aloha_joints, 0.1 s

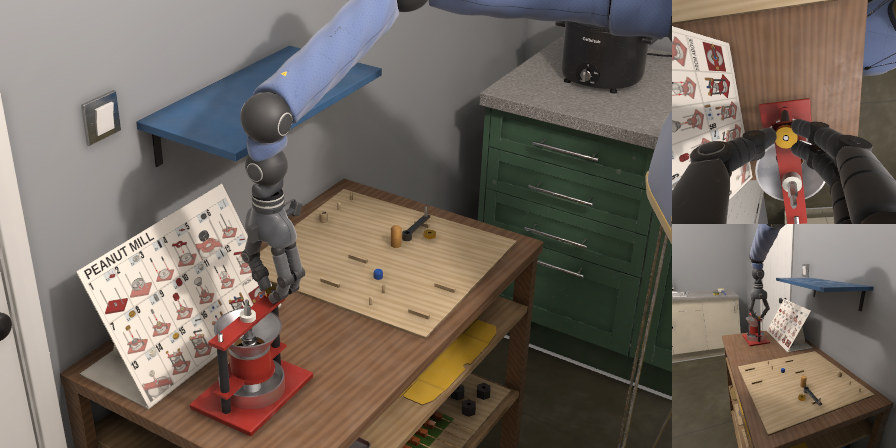R joints 91 26 -111 82 -69 3 10, 858 -151 1007, 0 0 -100, -73 68 0, 18, tips 0 -21 176, 15 19 177, -15 20 178. Torso joints 921. Base. Camera 715 1521 2129, 1 -86 -51, -100 0 -1
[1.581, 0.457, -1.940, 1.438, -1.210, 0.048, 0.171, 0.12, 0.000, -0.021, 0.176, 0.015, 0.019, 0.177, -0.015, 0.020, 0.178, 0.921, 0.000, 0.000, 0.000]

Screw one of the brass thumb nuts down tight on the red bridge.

[1.543, 0.468, -1.872, 1.426, -1.256, 0.013, 0.565, 0.02, 0.000, -0.011, 0.171, 0.015, 0.010, 0.174, -0.015, 0.010, 0.174, 0.922, 0.000, 0.000, 0.000]
